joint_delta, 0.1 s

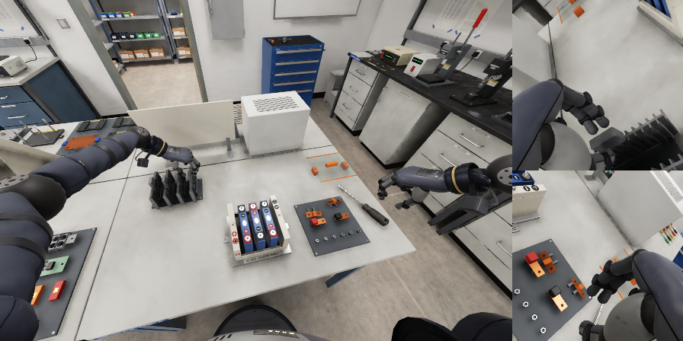R joints 112 105 -113 122 97 -56 -21, 391 -400 243, 0 0 -100, 82 57 0, 27, tips 15 26 124, 24 68 125, 6 68 125, -10 40 66, -21 39 60. L joints 74 36 -90 49 127 -64 -82, 637 245 115, 0 -3 -100, -18 98 -3, 24, tips 15 -27 124, 24 -66 126, 6 -66 125, -10 -40 66, -22 -39 60. Torso joints 866. Base. Camera 130 -5 676, 67 -4 -74, -5 -100 0

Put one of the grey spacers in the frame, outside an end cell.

R500499500499500500500501t500499500r500500500l500500500 L500500500502499502501501t500500500i500500500m500500500r500500500l500500500 B500500500
